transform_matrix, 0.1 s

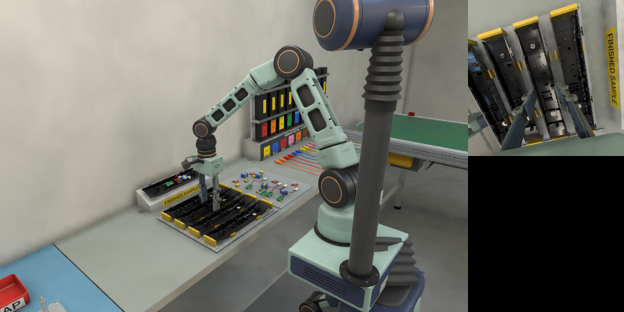R 495 65 843, 0 0 -100, 100 -1 0, 48. Base. Camera -306 800 1448, 63 -68 -37, -74 -67 -3
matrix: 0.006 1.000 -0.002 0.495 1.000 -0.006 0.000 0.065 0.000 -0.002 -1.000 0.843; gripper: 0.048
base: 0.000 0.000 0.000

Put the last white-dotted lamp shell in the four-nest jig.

matrix: 0.006 1.000 -0.001 0.495 1.000 -0.006 0.001 0.065 0.001 -0.001 -1.000 0.837; gripper: 0.038
